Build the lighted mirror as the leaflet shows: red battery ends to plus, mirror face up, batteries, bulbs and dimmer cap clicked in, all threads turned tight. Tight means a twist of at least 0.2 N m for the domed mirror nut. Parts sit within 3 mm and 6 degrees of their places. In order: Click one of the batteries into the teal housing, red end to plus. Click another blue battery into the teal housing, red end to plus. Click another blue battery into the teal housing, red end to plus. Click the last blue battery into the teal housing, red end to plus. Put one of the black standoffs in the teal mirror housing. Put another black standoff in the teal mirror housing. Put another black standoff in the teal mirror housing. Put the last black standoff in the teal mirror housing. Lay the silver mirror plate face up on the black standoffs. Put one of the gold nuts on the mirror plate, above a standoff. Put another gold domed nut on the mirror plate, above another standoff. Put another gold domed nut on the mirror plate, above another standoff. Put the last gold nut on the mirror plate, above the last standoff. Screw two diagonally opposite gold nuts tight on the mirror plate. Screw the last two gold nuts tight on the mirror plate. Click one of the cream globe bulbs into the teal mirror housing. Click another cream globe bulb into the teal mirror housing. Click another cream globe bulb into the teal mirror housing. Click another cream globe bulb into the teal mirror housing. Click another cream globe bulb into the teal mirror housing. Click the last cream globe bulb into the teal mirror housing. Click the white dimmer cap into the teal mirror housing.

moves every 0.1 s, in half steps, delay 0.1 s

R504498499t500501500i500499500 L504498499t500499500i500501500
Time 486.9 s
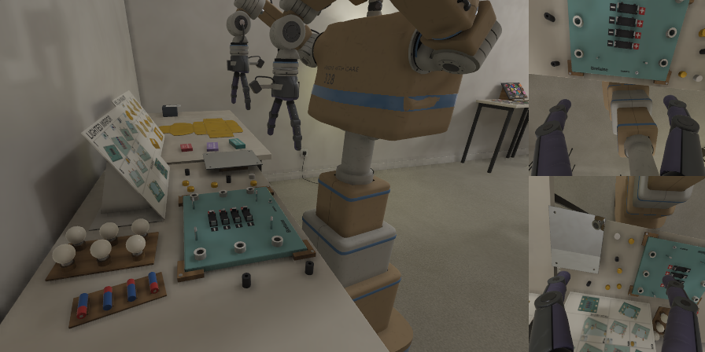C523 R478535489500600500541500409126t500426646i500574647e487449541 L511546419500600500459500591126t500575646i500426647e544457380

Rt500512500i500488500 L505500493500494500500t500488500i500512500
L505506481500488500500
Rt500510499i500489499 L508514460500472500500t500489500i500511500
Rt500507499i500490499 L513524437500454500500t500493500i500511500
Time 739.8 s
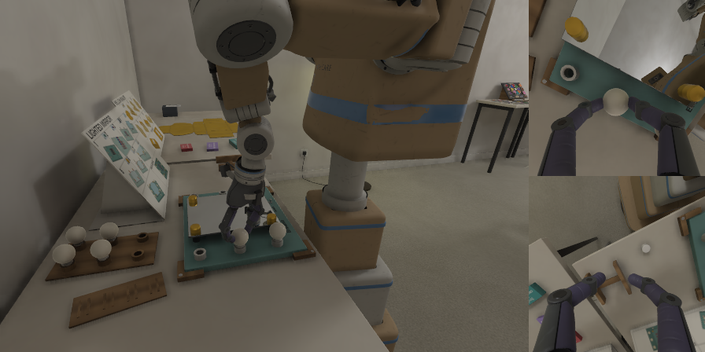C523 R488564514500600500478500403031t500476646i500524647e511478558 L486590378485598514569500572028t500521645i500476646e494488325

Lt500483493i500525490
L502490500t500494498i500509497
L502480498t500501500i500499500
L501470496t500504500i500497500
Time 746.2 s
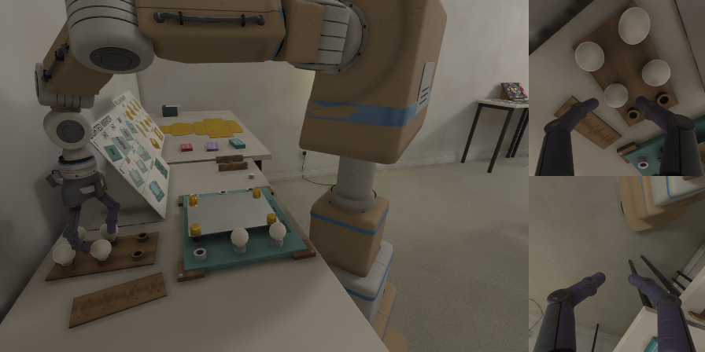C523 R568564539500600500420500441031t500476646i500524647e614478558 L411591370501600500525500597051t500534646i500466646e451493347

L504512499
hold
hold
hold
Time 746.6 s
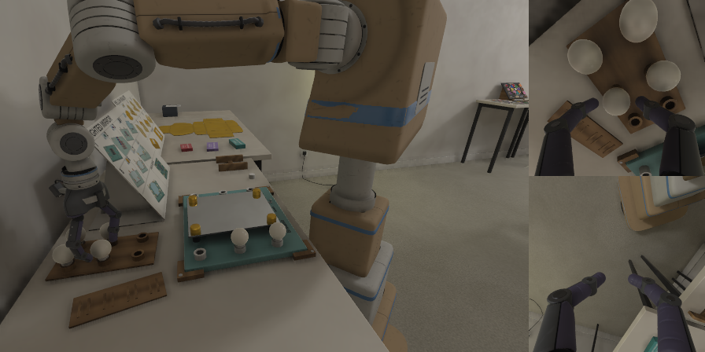C523 R568564539500600500420500441031t500476646i500524647e614478558 L412594370500600500525499597051t500534646i500466646e451494347

Lt500495500i500505500
L500496500
Li500505500
Lt500495500i500505500
Li500505500
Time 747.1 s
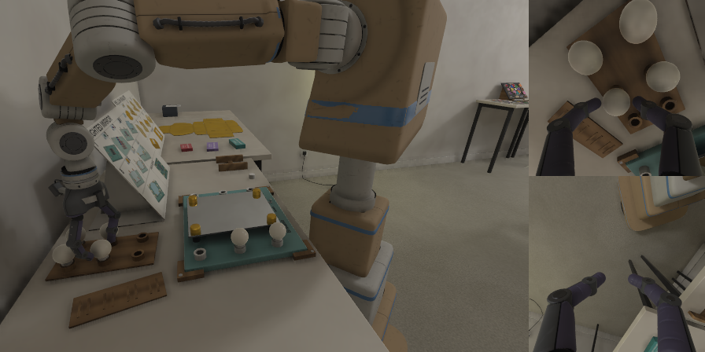C523 R568564539500600500420500441031t500476646i500524647e614478558 L411594370500600501525499597042t500530646i500471647e451494347

Lt500495500i500505500
Lt500495500i500505500
Lt500499500i500502500
Lt500492497i500514495
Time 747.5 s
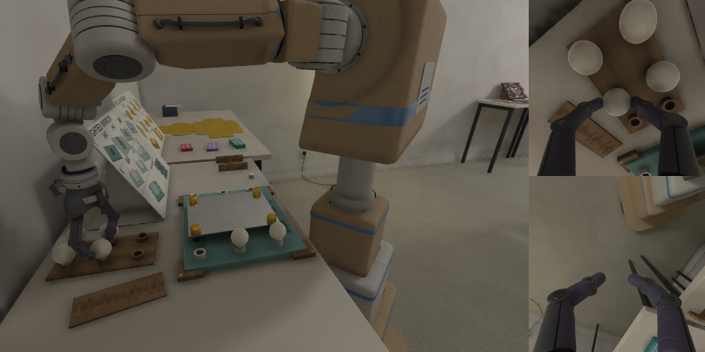C523 R568564539500600500420500441031t500476646i500524647e614478558 L411593370500600501525499597034t500525646i500474647e451494347

Lt500483493i500527489
Lt500477490i500534484
Li500533485
L502490500t500477491i500533485
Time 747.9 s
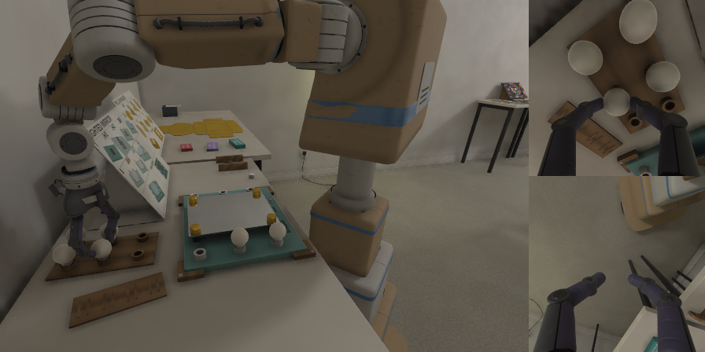C523 R568564539500600500420500441031t500476646i500524647e614478558 L411594370500600501525499597030t500523645i500477646e451494347

L502476500
L505460503498502500500
L509444509500508500500
L526436529500518500500
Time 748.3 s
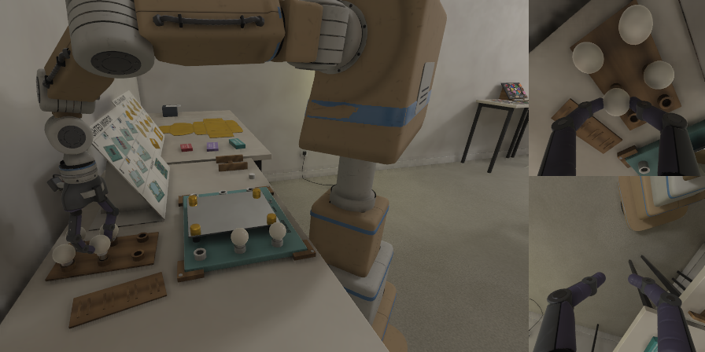C523 R568564539500600500420500441031t500476646i500524647e614478558 L412588371500600500526500597030t500523645i500477646e452490345

L547436560500528500500
L565448586500536500500
L573464599498538498500
L578478604498538498500
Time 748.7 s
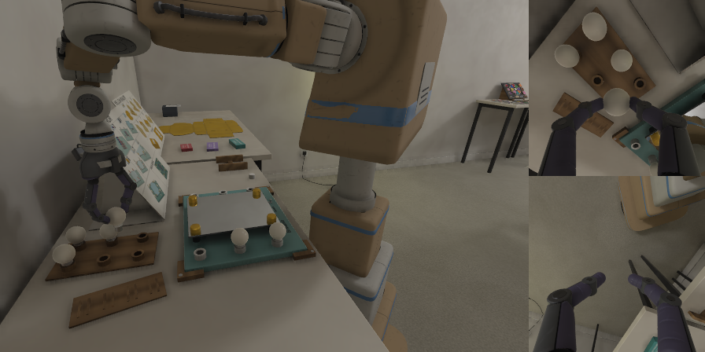C523 R568564539500600500420500441031t500476646i500524647e614478558 L421577384499600500546500589030t500523645i500477646e452485347

L578486606500538498500e481480565
L580490606502540498500
L582494605502540498500
L580498604500538498500
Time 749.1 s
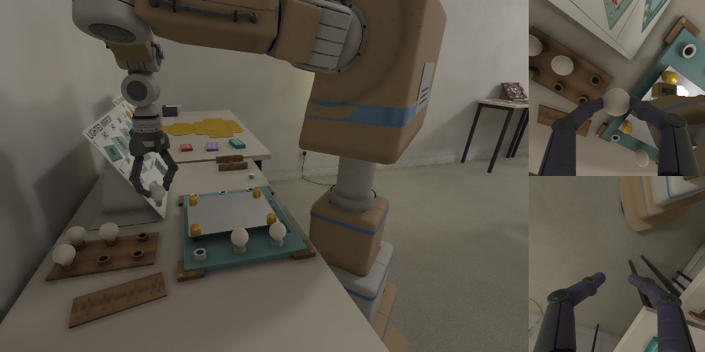C523 R568564539500600500420500441031t500476646i500524647e614478558 L437574406499600500569501573030t500523645i500477646e448482362

L580498606500538498500
L578500604502538500500
L577504602502538500500
L572512595502536498500
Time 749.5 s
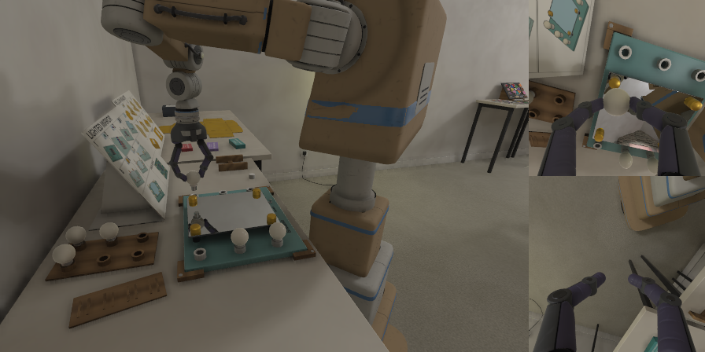C523 R568564539500600500420500441031t500476646i500524647e614478558 L454575429499600499586501550030t500523645i500477646e448482385

L565520586502534498500
L547526562502526500500
L527528533502518500500
L512520512502510500500
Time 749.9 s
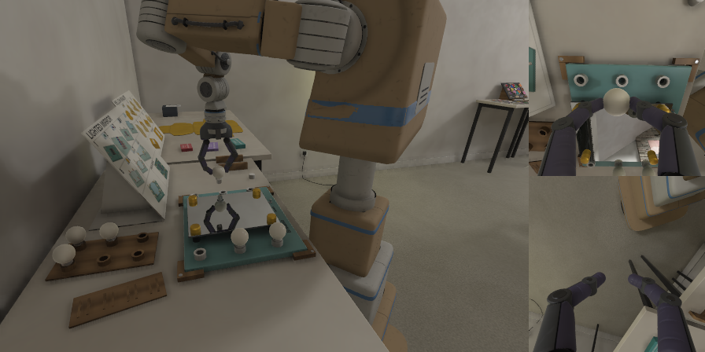C523 R568564539500600500420500441031t500476646i500524647e614478558 L466580446500600499595500530030t500523645i500477646e453486401

L504508499
hold
hold
L500498498
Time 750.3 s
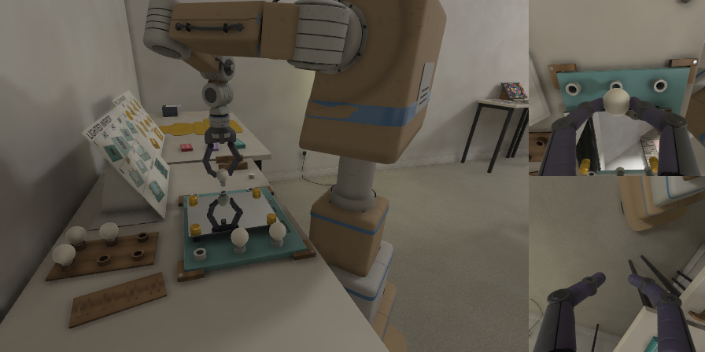C523 R568564539500600500420500440031t500476646i500524647e614478558 L467582446500600500596500527030t500523645i500477646e453487401

L500504498
L500518498
L500524498
L499522496
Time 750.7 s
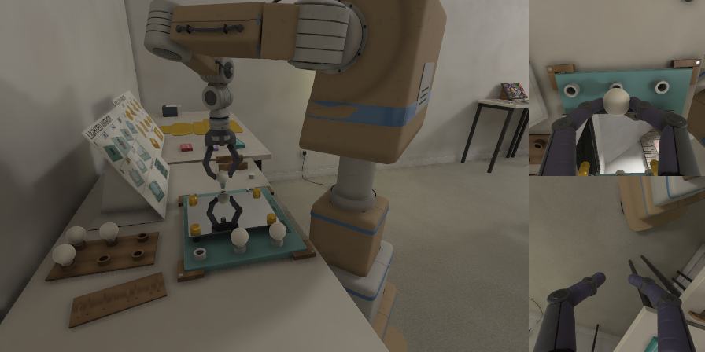C523 R568564539500600500420500441031t500476646i500524647e614478558 L466585447500600500596500527030t500523645i500477646e453489402

L499518496
L499518496
L500516498
L502516498
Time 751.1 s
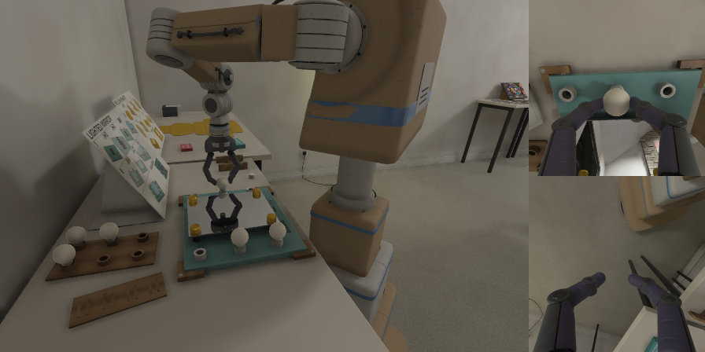C523 R568564539500600500420500441031t500476646i500524647e614478558 L466590446500600500596500527030t500523645i500477646e453492402

L502514498
L500514498
L500518498
L500522498
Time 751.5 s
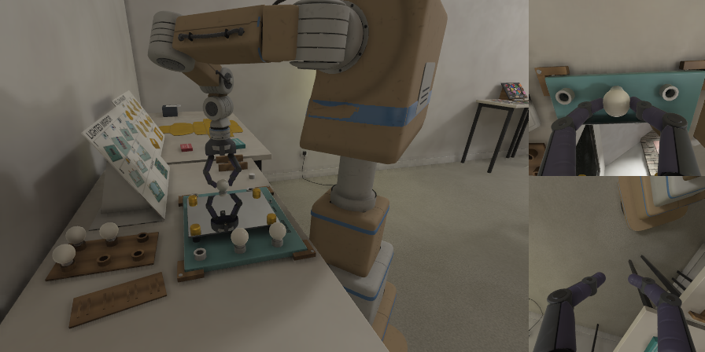C523 R569564539500600500420500440031t500476646i500524647e614478558 L466591447500600500596500527030t500523645i500476645e453493402

L500522498
L499522496
L499516496
L499506496
L499498496
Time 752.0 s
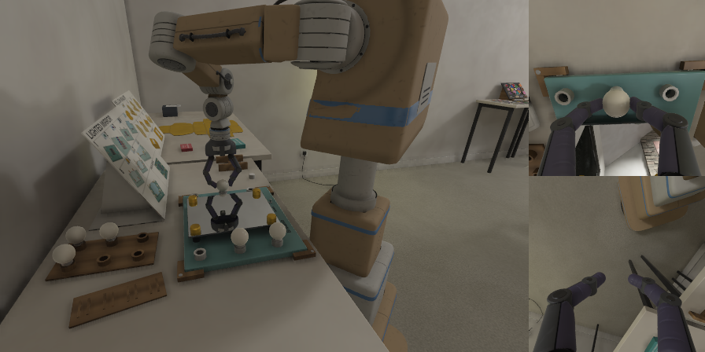C523 R568564539500600500420500441031t500476646i500524647e613478558 L466591447500600500596500527030t500523644i500476645e453494402

L500490498
L502488498500500502500
L502488498
hold
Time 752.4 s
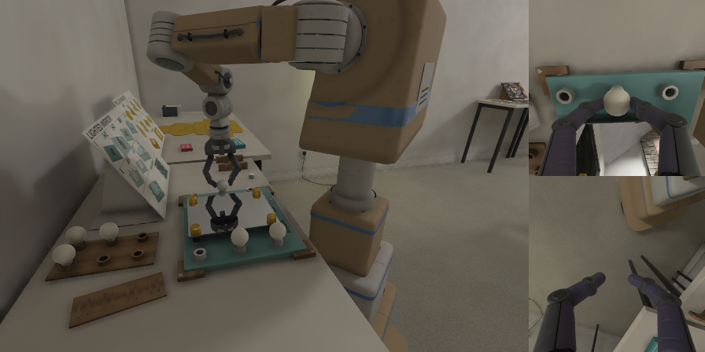C523 R568564539500600500420500441031t500476646i500524647e614478558 L466590446500600500596500527029t500523645i500477646e453493402

hold
hold
Lt500488496i500517494
L500490498t500501500i500500501
L500480498t500502500i500498500
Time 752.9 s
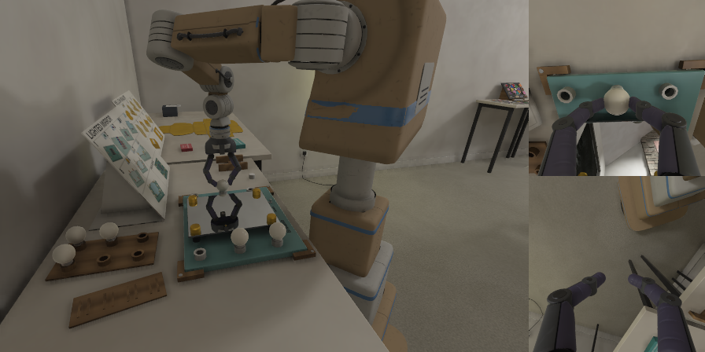C523 R568564539500600500420500441031t500476646i500524647e614478558 L466590446500600500596500527028t500523645i500478646e453492402

L501474496t500505500i500495500e498478502
L499466490500496500500t500510501i500490500
L493460479500490500500t500509501i500490501
L482464448500474498500
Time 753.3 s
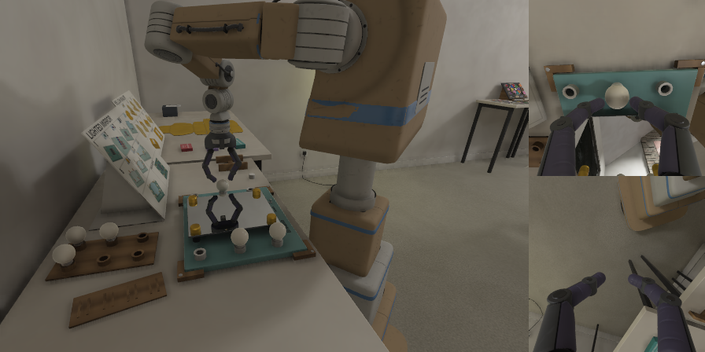C523 R568564539500600500420500441031t500476646i500524647e614478558 L466584446499600500596501529042t500530646i500472646e452487400

L470478417500456498500t500503500
L461488398500446500500
L456494389498442500500
L446496391498438500500
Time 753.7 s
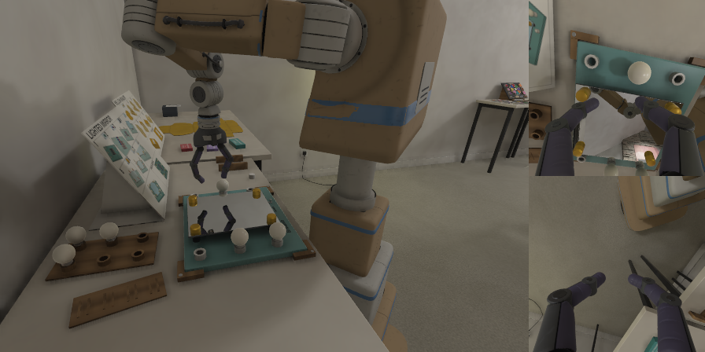C523 R568564539500600500420500440031t500476646i500524647e614478558 L459580428499600501581500558051t500534646i500467647e447486379

L437498398500438500500
L424498406500440500500
L415498415500440500500
L405498427498440500500
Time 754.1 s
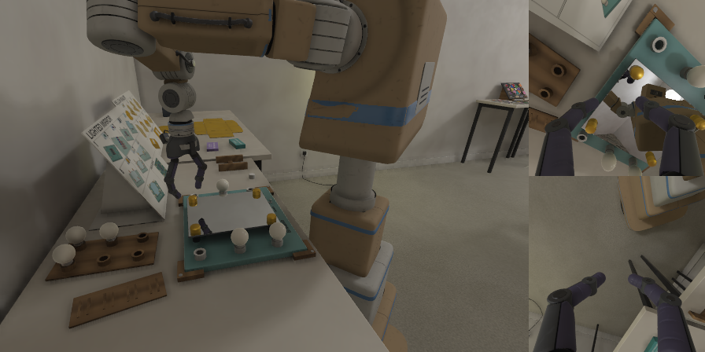C523 R568564539500600500420500441031t500476646i500524647e614478558 L444579408500600501547500588051t500534646i500467647e448487357

L400498438498440500500e505498475
L395498442500440500500e501496492
L393498447500440502500e499504510
L404500453498446502500
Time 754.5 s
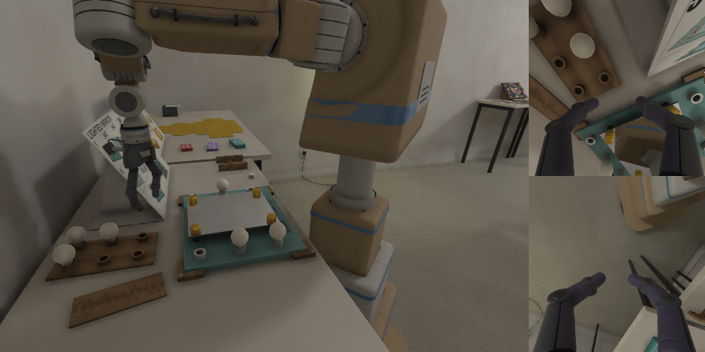C523 R568564539500600500420500441031t500476646i500524647e614478558 L422580394501600501504499600051t500534646i500467647e449487354

L420502463498454502500
L444506476499468504500
L470512486499480504500
L489508495
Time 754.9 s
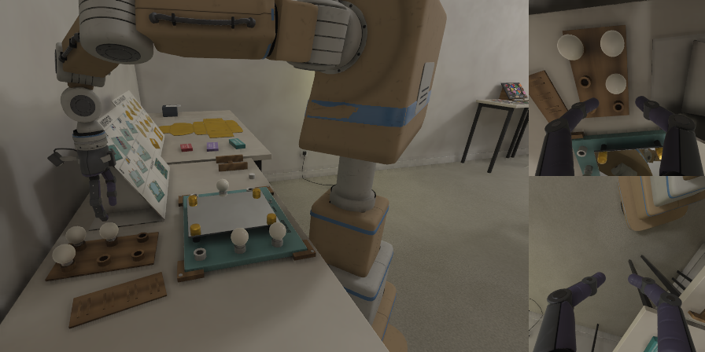C523 R568564539500600500420500440031t500476646i500524647e614478558 L407581387500600500475500597051t500534646i500467647e448490359

L500502498500498502500
L502498500
hold
hold
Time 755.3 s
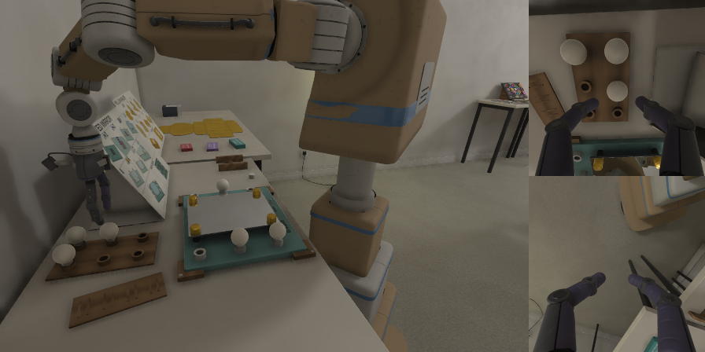C523 R568564539500600500420500441031t500476646i500524647e614478558 L406582387500600500473500596051t500534646i500467647e448490359

L504508501
L507520503
L504536501
L502544502500500500500
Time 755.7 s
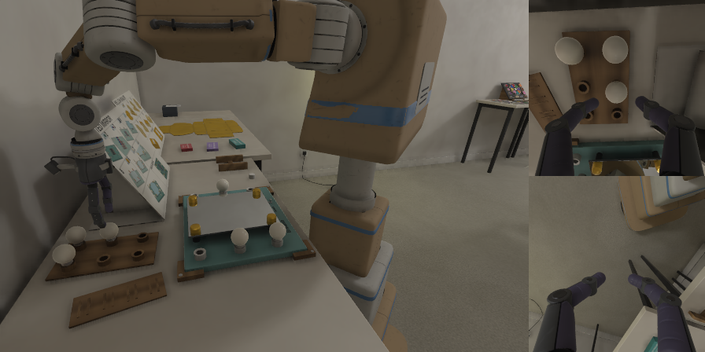C523 R568564539500600500420500441031t500476646i500524647e614478558 L407587387500600500473500596051t500534646i500467647e448493360

L502540500
L504528499
hold
L502502500
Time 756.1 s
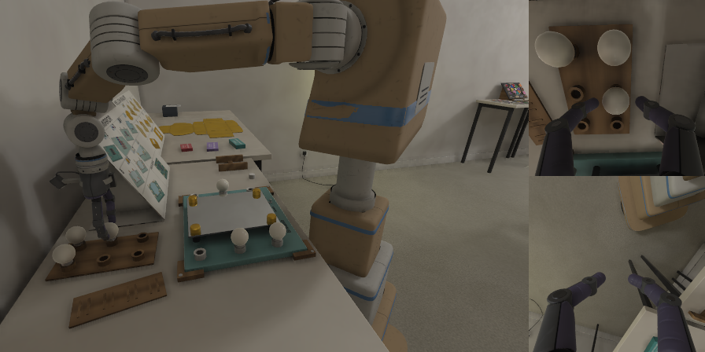C523 R568564539500600500420500441031t500476646i500524647e614478558 L407594387500600500473500596051t500534646i500467647e448497362

hold
hold
Lt500495500i500505500
hold
Lt500495500i500506500
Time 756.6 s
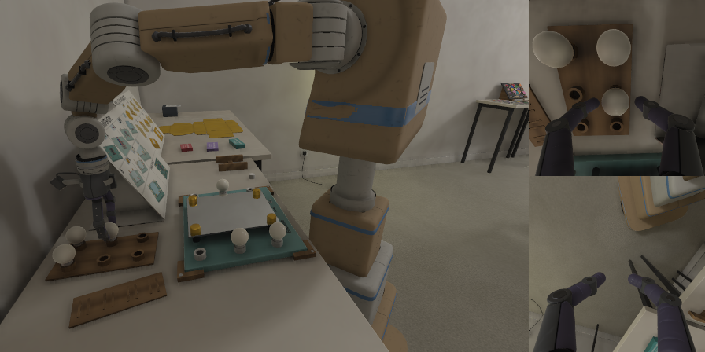C523 R568564539500600500420500441031t500476646i500524647e614478558 L407594387500600500473500596045t500531646i500470647e448497362

Lt500495500i500506500
Lt500495500i500506500
Lt500495500i500506500
Lt500495500i500500499
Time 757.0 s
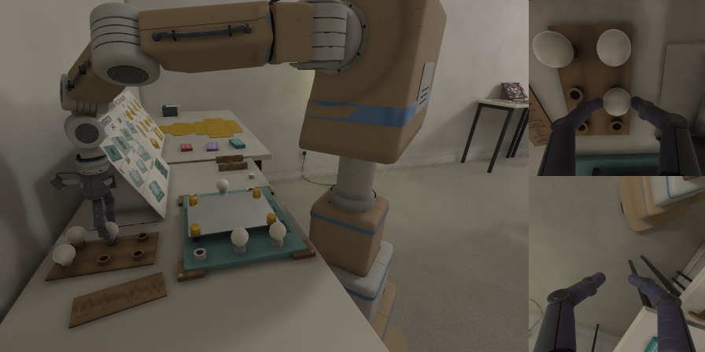C523 R568564539500600500420500441031t500476646i500524647e614478558 L407594387500600500473500596035t500526646i500474647e448497362

Lt500492498i500514496
Lt500484494i500527489
Lt500478490i500537483
L502494498
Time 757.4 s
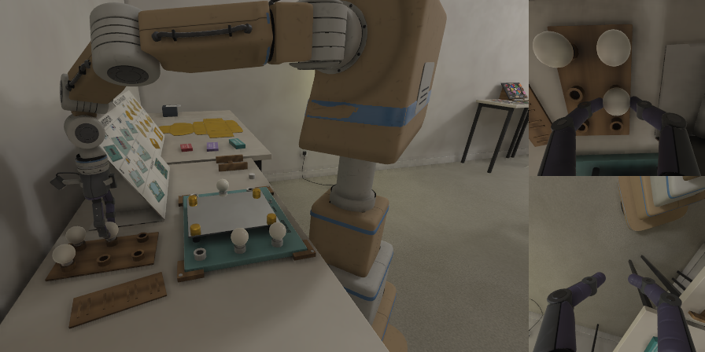C523 R568564539500600500420500441031t500476646i500524647e614478558 L407594387500600500473500596031t500523646i500476646e448497362

L502484500t500477491i500535484
L504470499
L504454499500504500500t500478491
L504436499500510500500
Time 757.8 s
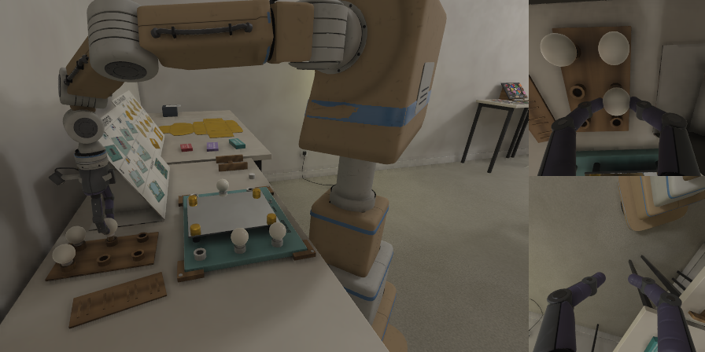C523 R568564539500600500420500441031t500476646i500524647e614478558 L407588387500600500474500596031t500523645i500476646e448494361

L506412501500516500500
L511392505500522498500
L518380510500526498500e508426499
L525376517498528498500e513414506
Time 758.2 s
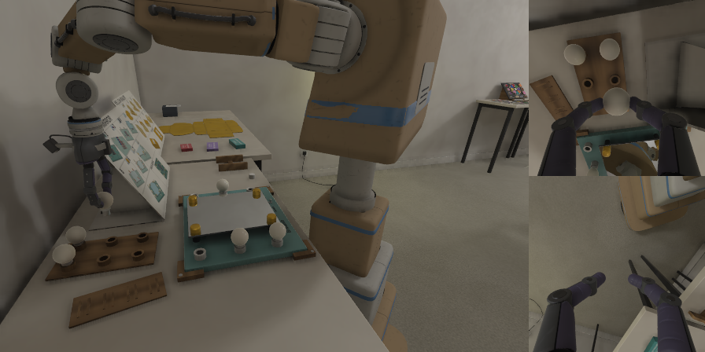C523 R568564539500600500420500441031t500476646i500524647e614478558 L408567389499600501489499599030t500523645i500476646e449481357

L534378525498528498500e518414512
L543384532498528498500e522416515
L556392540500530498500e527414518
L568402551500530498500e531416522
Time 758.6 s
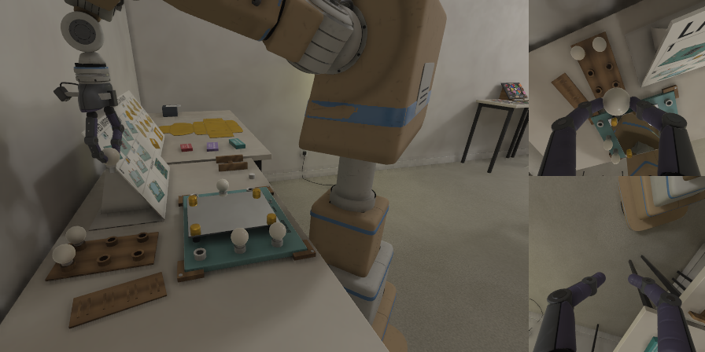C523 R568564539500600500420500441031t500476646i500524647e614478558 L417543396499600500510500600030t500523645i500476646e454463357

L577418560500528498500e530428528
L586432566500528498500e531438534
L595450573500528498500e525452537
L600468575500528498500e518466542
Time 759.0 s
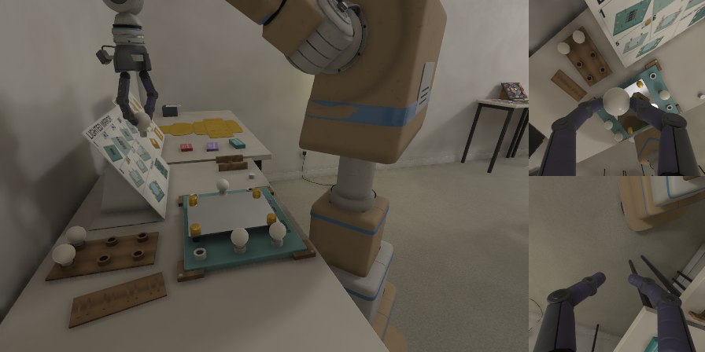C523 R568564539500600500420500441031t500476646i500524647e614478558 L434529409499600500530500595030t500523645i500476646e461450362

L602482578500530498500
L602494578499530496500
L602504578499528496500
L602516578502528498500
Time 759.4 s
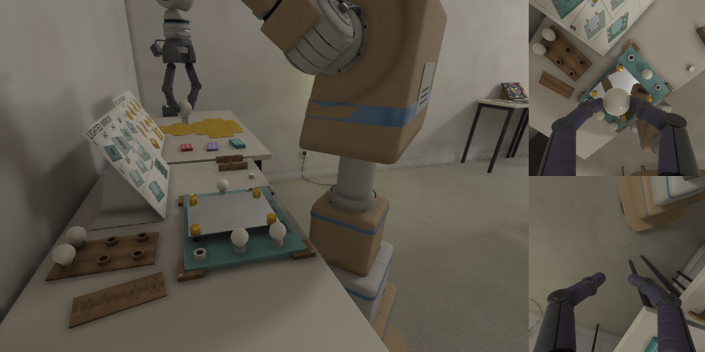C523 R568564539500600500420500441031t500476646i500524647e614478558 L455527426499600499549501587030t500523645i500476646e463445373

L598530575502528498500
L595544573502528498500
L588562566502528498500
L579578559501530496500
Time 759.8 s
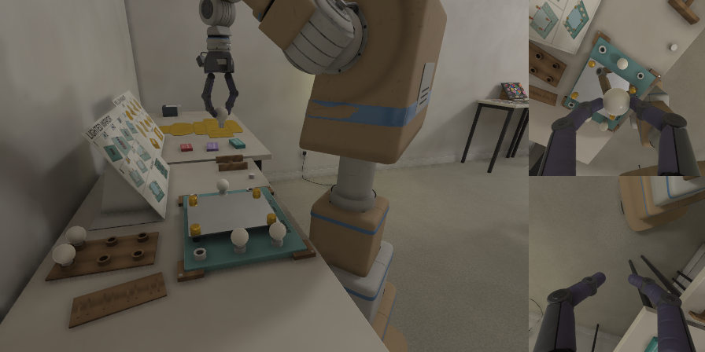C523 R568564539500600500420500441031t500476646i500524647e614478558 L474537441499600499566502575030t500523645i500476646e464448391

L568594551501530496500
L556606540502530498500
L545618530502528500500
L531618520504528499500
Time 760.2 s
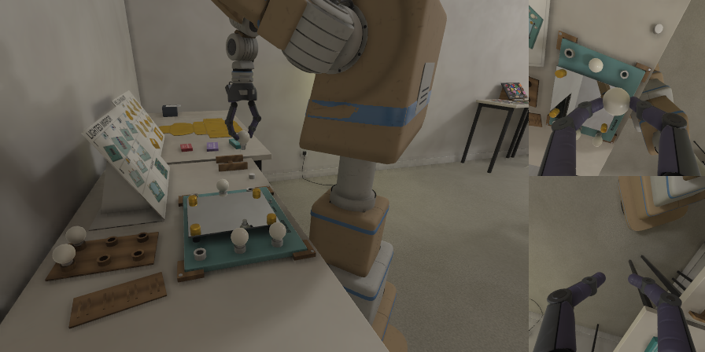C523 R568564539500600500420500441031t500476646i500524647e614478558 L485558451499600498580501560030t500523645i500476646e465460409

L522614511504526497500
L513598504502522500500
L506574499502516500500
L504544499504510499500
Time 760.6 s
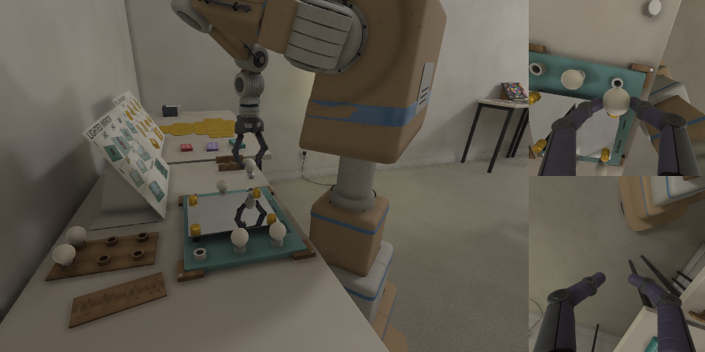C523 R568564539500600500420500441031t500476646i500524647e614478558 L488579453500600499589501546030t500523645i500476646e465475417

L502520498502506500500
hold
hold
L502498498
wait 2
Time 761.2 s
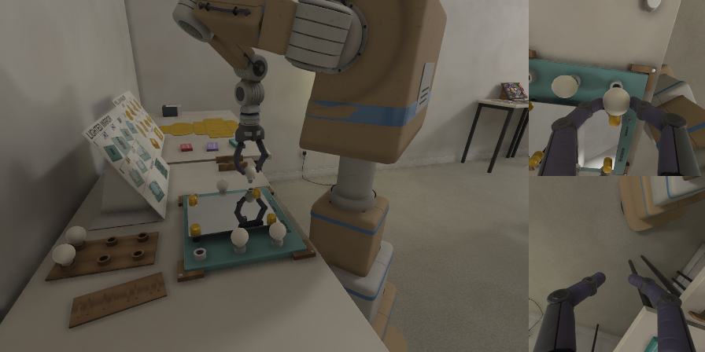C523 R568564539500600500420500441031t500476646i500524647e614478558 L488582453500600500590500544030t500523645i500476646e464477418

L501498496
L501500494
hold
L499498496
hold
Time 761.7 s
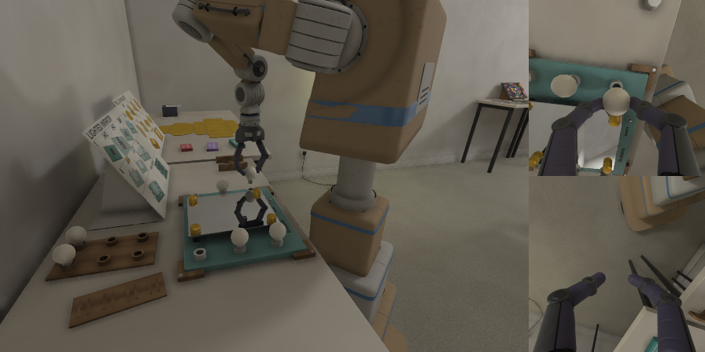C523 R568564539500600500420500441031t500476646i500524647e614478558 L488582452500600500590500544030t500523645i500476646e464477418

hold
L500510498
L500522498
L500524498
L502518498
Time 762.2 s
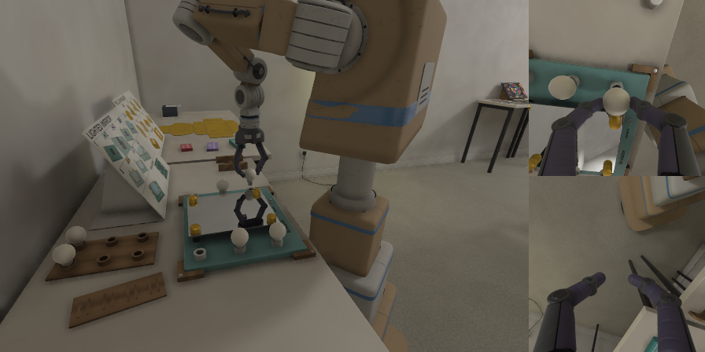C523 R568564539500600500420500441031t500476646i500524647e614478558 L488585453500600499590500544030t500523645i500476646e464480419

L501516496
L499516496
L500518498
L500516498
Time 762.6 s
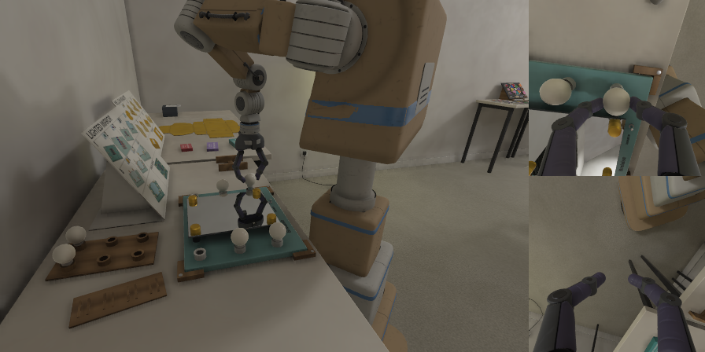C523 R568564539500600500420500441031t500476646i500524647e614478558 L488589453500600499590500544030t500523645i500476646e464484419

L500514498
L499516496
L499518496
L499520496
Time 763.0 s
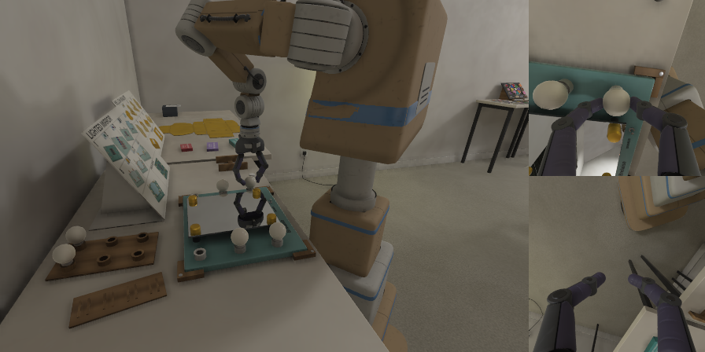C523 R568564539500600500420500440031t500476646i500524647e614478558 L488591453500600500590500544031t500523645i500476646e464485419

L499520496
hold
L499510496
L499500496e505492505
L499492496e505490503
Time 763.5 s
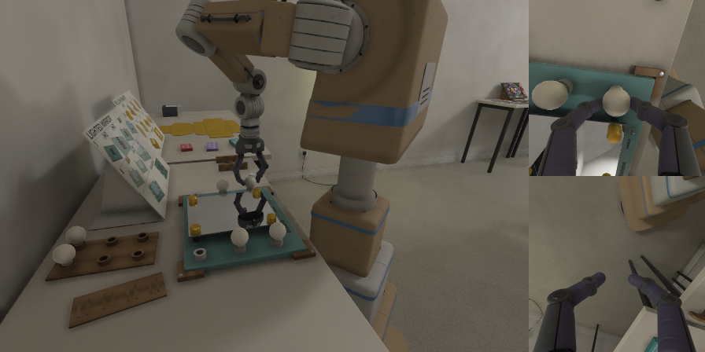C523 R568564539500600500420500441031t500476646i500524647e613478558 L488591452500600500590500544031t500523645i500476646e465484420

L500486498
hold
hold
hold
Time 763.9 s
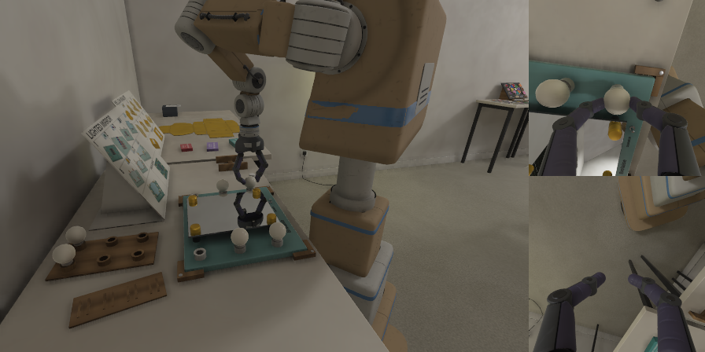C523 R568564539500600500420500441031t500476646i500524647e614478558 L488590452500600499590500544029t500523645i500478646e465483420

L502490500t500483494i500525490
L502488500t500494498i500509497
L500478500t500501500i500499500
L500470498t500504500i500497500
L501458496500492500500t500507500i500494500
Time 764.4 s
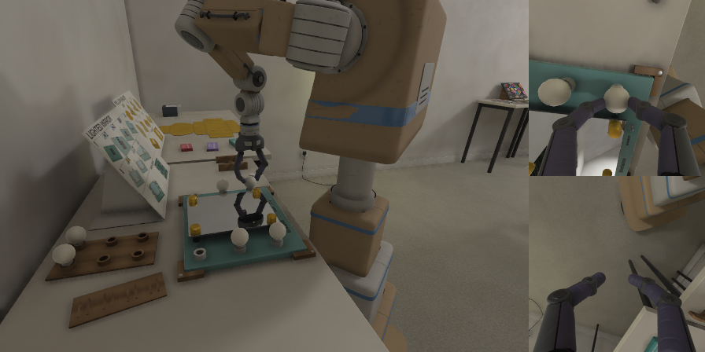C523 R568564539500600500420500441031t500476646i500524647e614478558 L488587453500600500590500544027t500522645i500479646e465480419

L499444494500480500500t500510501i500489501
L490422489498460498500t500508501
L479406483495442497500i500493501
L463400471495430497500
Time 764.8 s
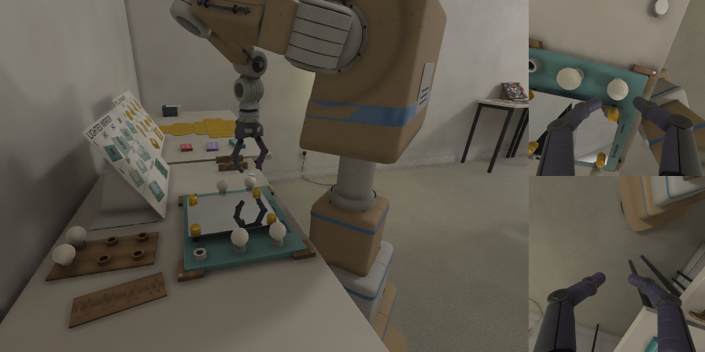C523 R568564539500600500420500441031t500476646i500524647e614478558 L486574452501600499579500561048t500533646i500469647e462471412

L445404457495424497500t500501500i500498500
L430418445497422496500t500501500
L416432437497420494500e474468401
L409450430497422494500e478480402
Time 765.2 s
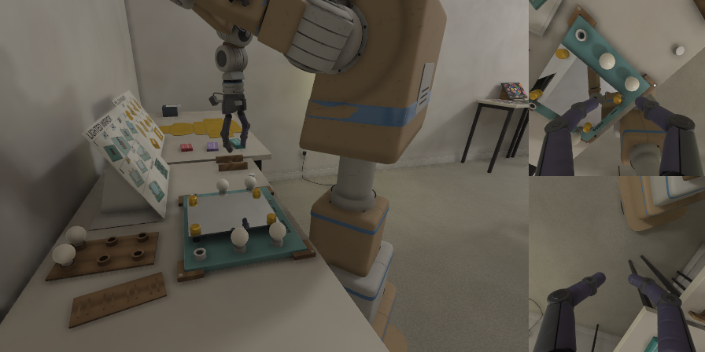C523 R568564539500600500420500440031t500476646i500524647e614478558 L474555443504600499535499594052t500534646i500466647e456461393

L407462429497422494500
L405472427497422496500
L403480427499422496500
L400488423501422496500
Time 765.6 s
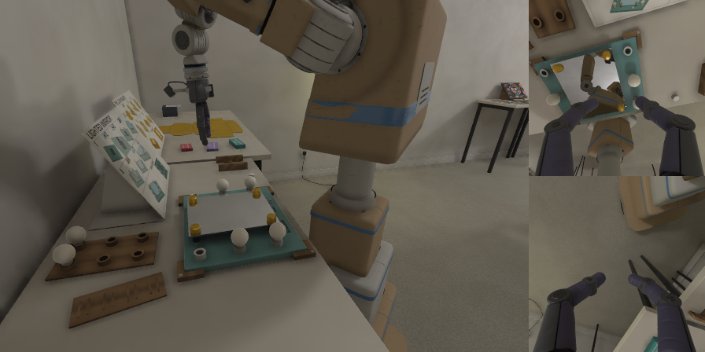C523 R568564539500600500420500441031t500476646i500524647e614478558 L454548428508600502478500598052t500534646i500466647e453462373

L400492423501422496500
L402498425502424498500
L400502423502422498500
L402508425502422500500e499518466
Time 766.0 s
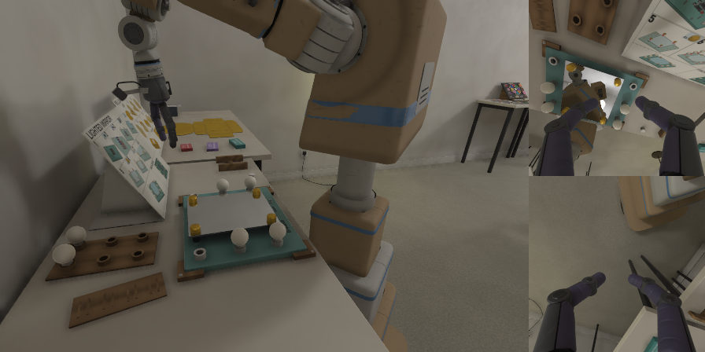C523 R568564539500600500420500441031t500476646i500524647e614478558 L433547413509599509429500570052t500534646i500466647e452467359

L403514427502422500500e499518476
L405520429502422502500
L407530429502422502500
L409542430502422502500
